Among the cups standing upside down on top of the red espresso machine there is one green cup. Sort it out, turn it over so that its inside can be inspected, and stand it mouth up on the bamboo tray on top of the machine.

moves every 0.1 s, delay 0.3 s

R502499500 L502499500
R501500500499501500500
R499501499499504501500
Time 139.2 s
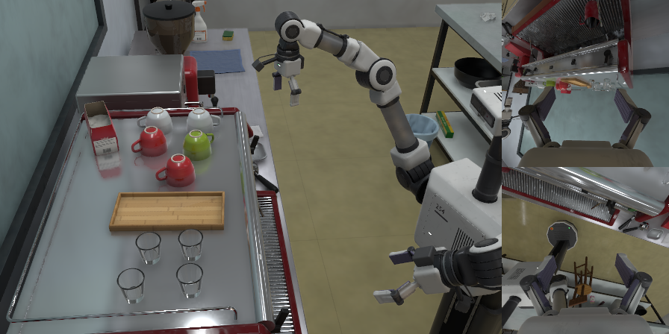C537 R525684577500600500459500591096e594668587 L566696415433563539453504412096e673663430

R491504498496513502500
R482508496493524504500
R472513495488535504500
R465515493484544504500
R460515493481550503500
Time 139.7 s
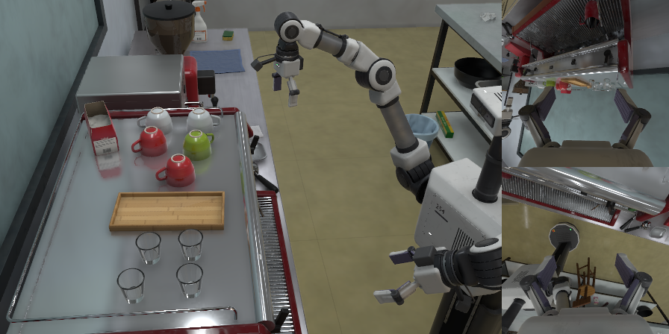C537 R524684577499600498465502594096e593669587 L566696415433563539453504412096e673663430

R460514493479552501500
R461512493477552498500
R463510494475551496500
R463509496473551494500
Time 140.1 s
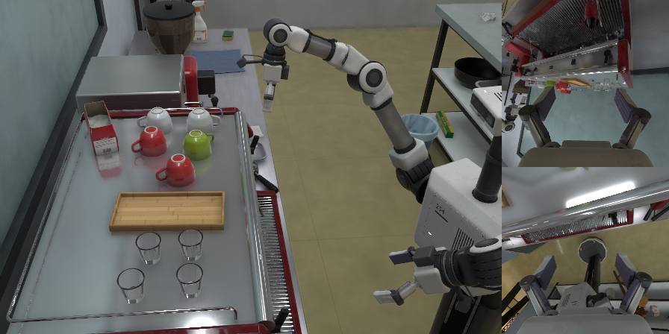C537 R513689575490598485511517598096e587673590 L566696415433563539453504412096e673663430

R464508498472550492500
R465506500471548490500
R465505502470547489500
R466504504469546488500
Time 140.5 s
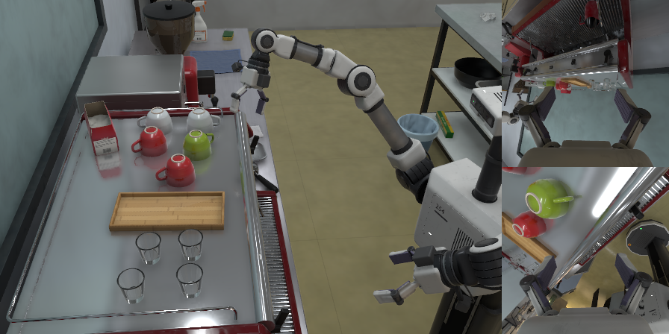C537 R495695572475590464576541550096e581678594 L566696415433563539453504412096e673663430

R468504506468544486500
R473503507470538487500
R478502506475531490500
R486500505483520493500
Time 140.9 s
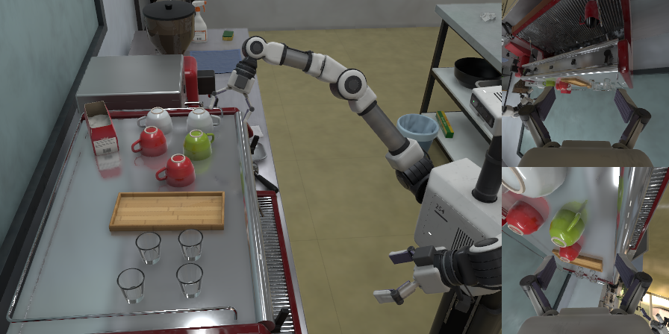C537 R482697573462579452592535486096e576683598 L566696415433563539453504412096e673663430

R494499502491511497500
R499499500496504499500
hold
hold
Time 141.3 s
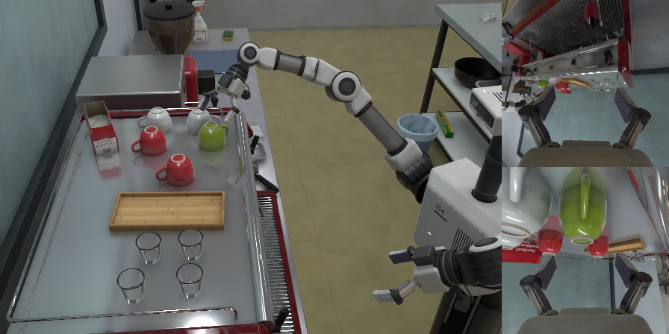C537 R470699576449567446575503434096e573687601 L566696415433563539453504412096e673663430

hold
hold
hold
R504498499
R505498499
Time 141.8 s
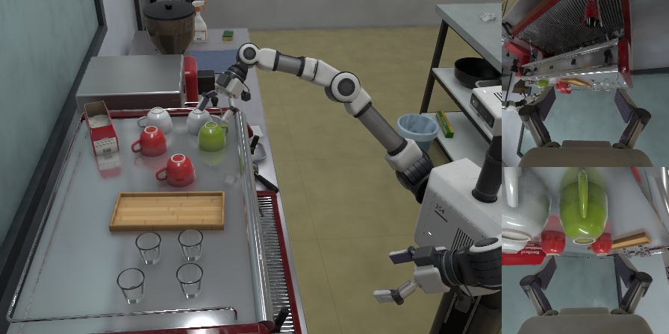C537 R469699576448566445572500431096e573687601 L566696415433563539453504412096e673663430

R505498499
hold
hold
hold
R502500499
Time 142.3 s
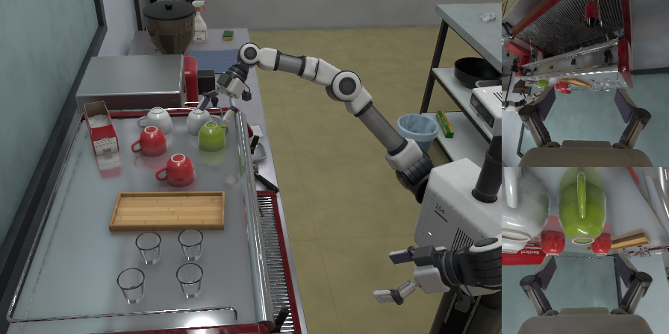C537 R470699576448566445572500431096e574686601 L566696415433563539453504412096e673663430

R502501499501500499500
R502506498503499498500
R501511497505499497500
R500517496506498495500
R500520496507497494500
R500523496508497493500
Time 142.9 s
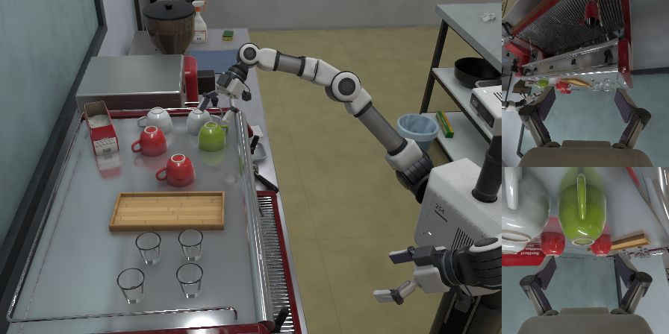C537 R470699576449567446572500431096e573687601 L566696415433563539453504412096e673663430

R500522497508497493500
R501519497507498494500
R502515497506498495500
R502510498504499497500
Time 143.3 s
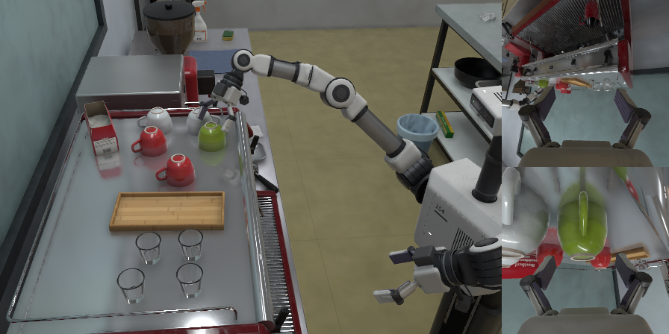C537 R469708574457576451575500434096e568690596 L566696415433563539453504412096e673663430

R503505499502499498500
hold
hold
hold
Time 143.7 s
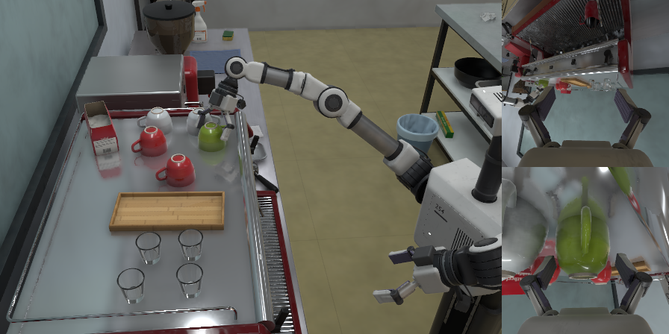C537 R468714574463582456577500436096e563695592 L566696415433563539453504412096e673663430

R503499500500500501460
R503499499500500501460
R503499499500500500460
R503500499500500500460
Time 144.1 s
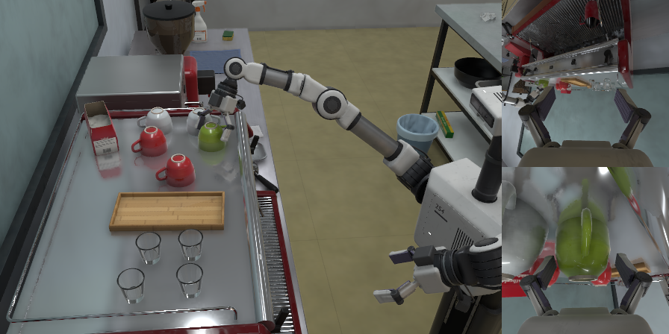C537 R468715574464583457577500436096e562696591 L566696415433563539453504412096e673663430

R502500499501500500490
R502500500501500500490
R502500500500500500490
hold
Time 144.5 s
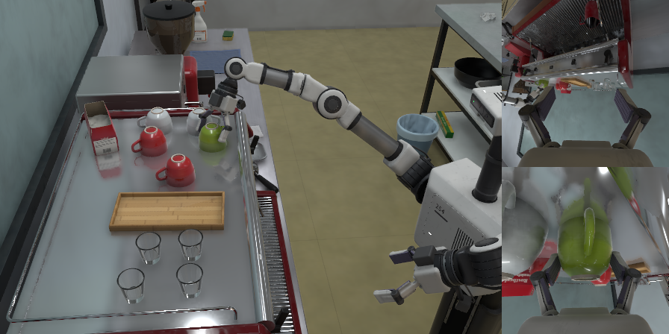C537 R468715573464583457577500436082e563695591 L566696415433563539453504412096e673663430

hold
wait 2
R504498500
R508493500
R516482500
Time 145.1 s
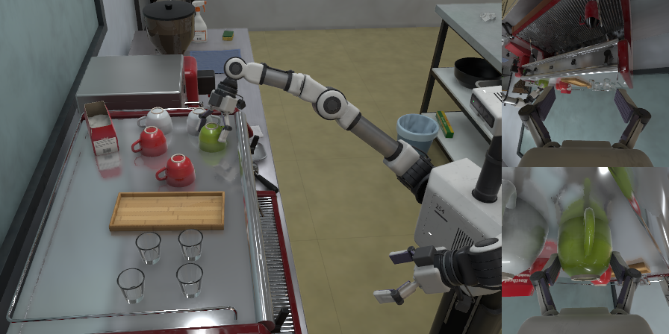C537 R468715574464583457577500436082e562696591 L566696415433563539453504412096e673663430

R525471500
R533461499
R536458497501498501500
R532463490502493503500
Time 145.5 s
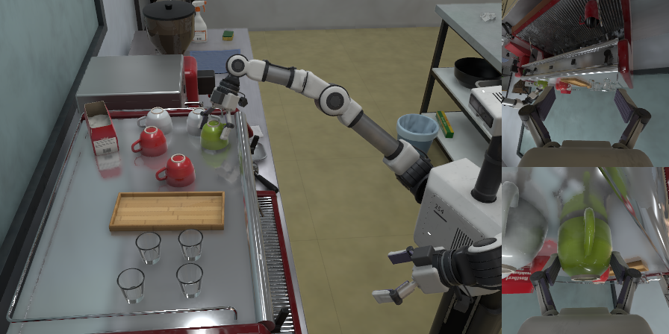C537 R471711574464583457577500436082e565693592 L566696415433563539453504412096e673663430

R525472480502485506500
R518480463503473512500
R515485449504462518500
R517487438504455524500
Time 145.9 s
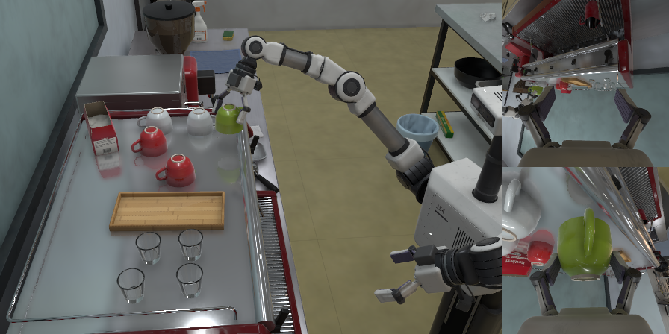C537 R483696572464582456581504441082e575683594 L567696415433563539453504412096e673663430

R521486433503452528500
R526486433503451531500 L502499500500502501500
R529487433502451533500 L500498502499504503500
R529488435500453534500 L492496505497511506500
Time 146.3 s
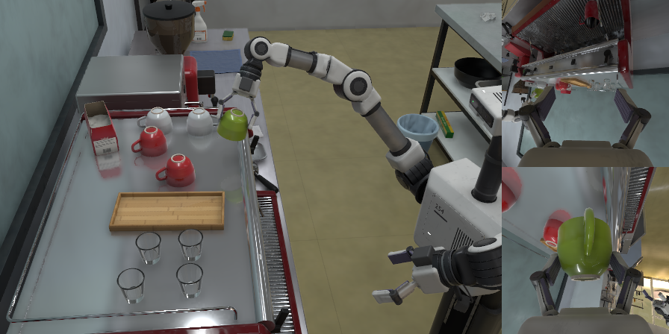C537 R489691551470577443595529489082e578679589 L566696415433563539453504412096e673663430

R529489436498454536500 L484495508495518509460
R529491438497456538500 L476493511493525514460
R530492439496458540500 L473492514492529518460
R533492440495460542500 L475492516491531522460
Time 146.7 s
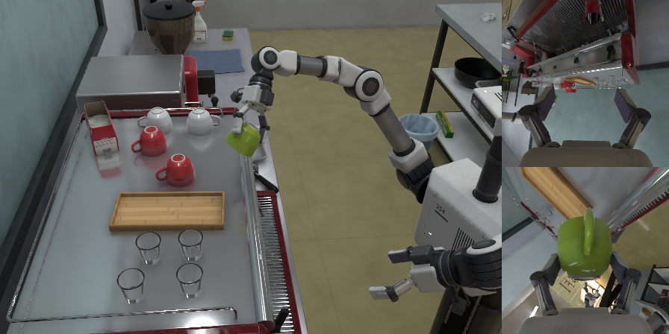C537 R498686528478568430568562540082e583674581 L565695416434562542447501415096e671664430

R535493442494462544500 L478492517492531524463
R536494445492464547500 L482492518493531527500
R535496447491467548500 L484492518494529528500
R532499450491471550500 L486494517495528529500
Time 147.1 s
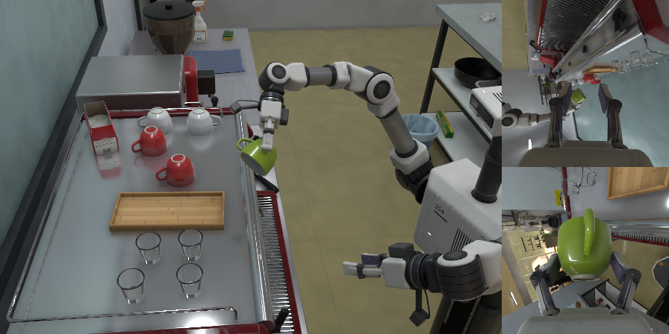C537 R510683501490555417487582556082e589670572 L553693421441552562420474446043e656669427

R529502453491474551500 L488496517495527530500
R526505457492477552500 L490498517496526531500
R524506461492481552500 L493498516497525531500
R522508466493485551500 L496499516498524531500
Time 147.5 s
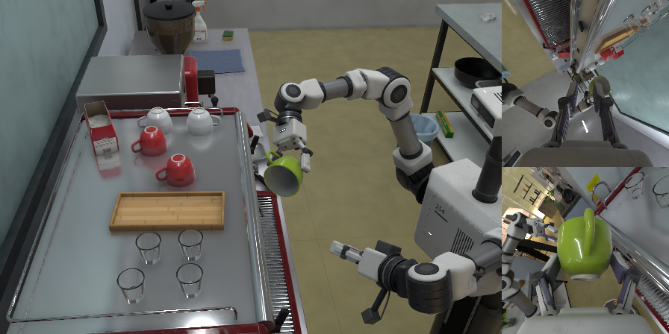C537 R523683479496541409420553527082e597666562 L546690428453539579422440482026e642677425

R518510472495489548500 L499500515499521530500
R512508481497493537500 L501500512500516524500
R508506489498496526500 L502500509501511517500
R505503496499498514500 L502500506501507509500
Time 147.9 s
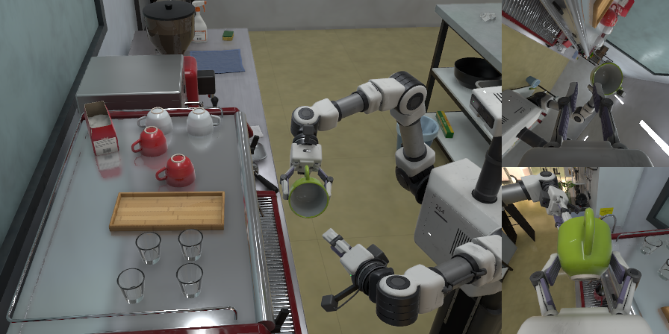C537 R532686464495529405401489502082e606665552 L543690434468526591451413508026e630687423

R502501500500499506500 L502500504500503504500
L502500503
hold
hold
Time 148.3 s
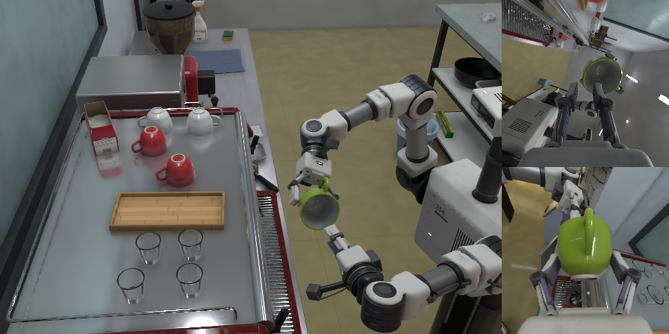C537 R534688459491525404409458498082e610665546 L543690436477520595472405513026e624693422

R502499501
hold
hold
hold
R501499503 L503499503
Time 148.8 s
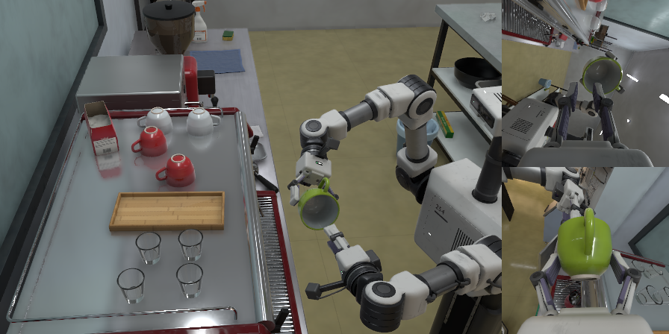C537 R534688459491525404409458497082e610665546 L543690436477520595472405513026e624693422

R500499504 L504499503
hold
hold
L502500502
L502500502
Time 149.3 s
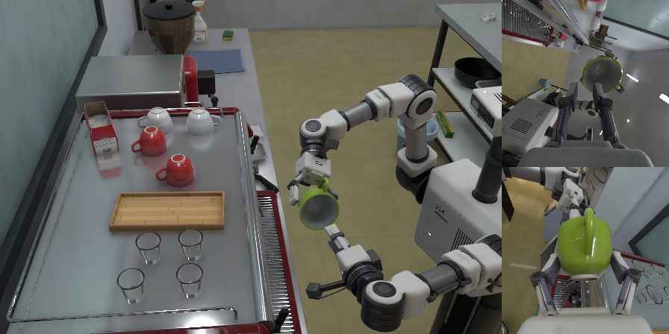C537 R534688459491525404409458497082e610665547 L543690436477520595472405513026e625693423

hold
L501500503
L500502506501500500500
L498504511
L496505517
L495505523
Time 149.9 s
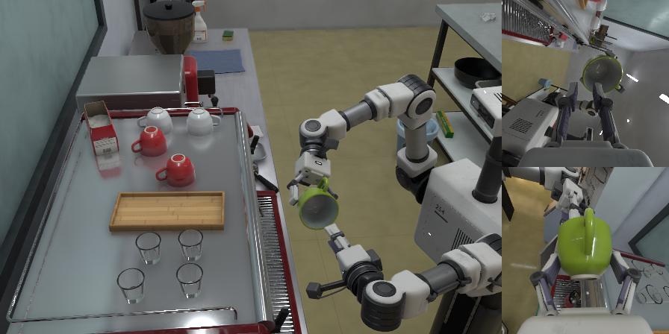C537 R534688459491525404409458497082e610665547 L543690437477520595472405513026e625692423

L495505527
L497504526
L498503521
R502499501 L499501513
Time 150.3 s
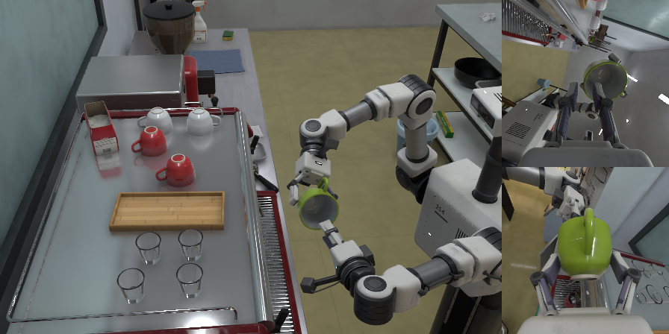C537 R534688459491525404409458497082e610665547 L541692443477519595472405512026e624691426

L500500506
hold
L502500501500500500474
hold
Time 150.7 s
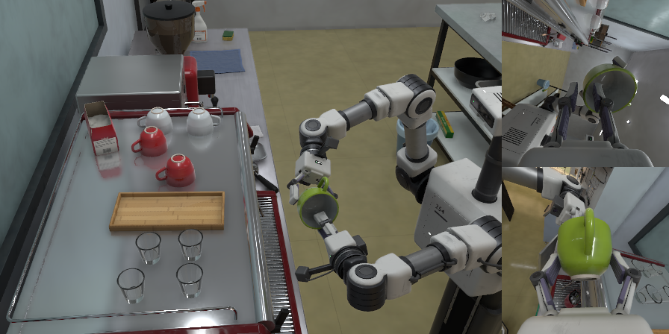C537 R534688460491525404409458497082e610665547 L539694450477519595472405512026e624688431

hold
hold
hold
hold
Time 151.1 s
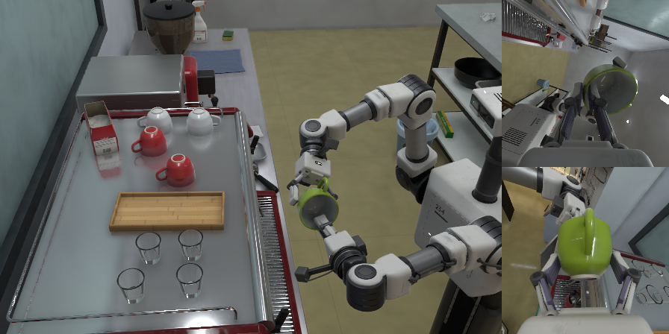C537 R534688459491525404409458497082e610665547 L539694450477519595472405512006e624688432

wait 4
R502499501500500501514 L502498501
hold
hold
hold
